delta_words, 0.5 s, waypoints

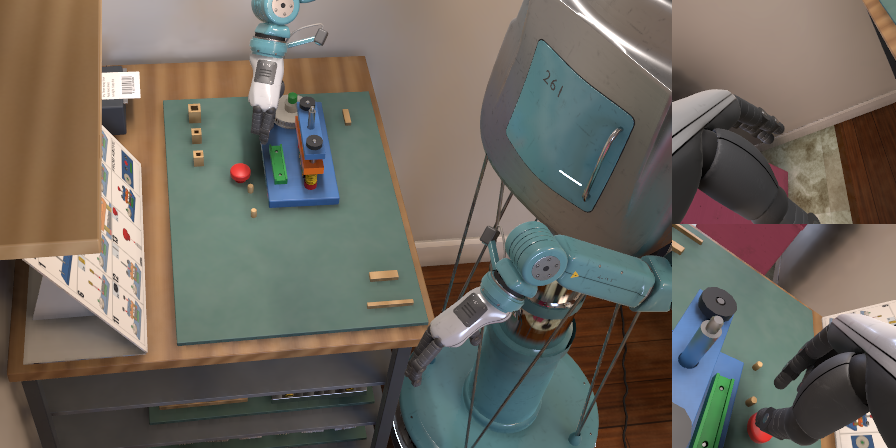R -27 1197 1238, 0 100 -3, -18 -3 -98, 13, tips 15 27 124, 15 66 125, 6 44 75. L 257 1184 770, 0 100 0, 84 0 55, 96, tips 15 12 123, 21 -106 124, 4 -106 125. Base. Camera 2105, 6 76 65, 100 -8 0

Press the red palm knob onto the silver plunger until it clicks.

R right 0 tipright 1 open 83t500461499i507538499m499556550 L right 0 tipaway 0 B500500500
